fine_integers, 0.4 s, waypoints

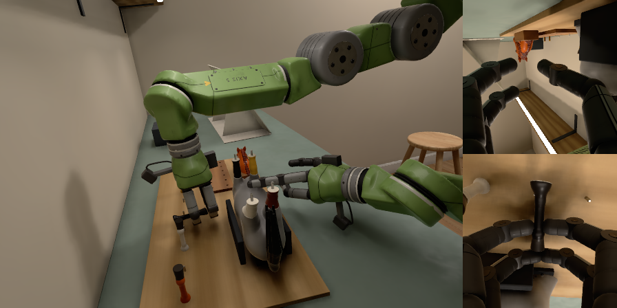R 678 -224 28, -7 0 -100, -1 -100 0, 6, tips 18 -12 130, 18 10 130, -18 7 130, -18 -5 130. L 492 -208 79, 35 -91 -22, 94 34 8, 21, tips 18 4 145, 18 -33 147, -18 -33 146, -18 106 126. Base. Camera 733 260 359, -24 -89 -38, -94 31 -12
67767,-22422,2824,31368,-104,-1031,617,1797,-1191,13031,1842,1026,12955,-1842,661,13028,-1842,-477,13043,49201,-20833,7902,11149,14925,-7947,2127,1843,434,14507,1842,-3292,14677,-1842,-3284,14649,-1842,10614,12568,0,0,0

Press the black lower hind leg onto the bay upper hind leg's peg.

67880,-22488,4221,31376,-103,-1074,0,1805,-497,12497,1842,-128,12280,-1842,-578,12189,-1842,751,12198,49081,-20737,6630,10798,15459,-8543,2167,1843,480,14528,1842,-3299,14671,-1842,-3311,14668,-1842,10614,12468,13,-10,-3
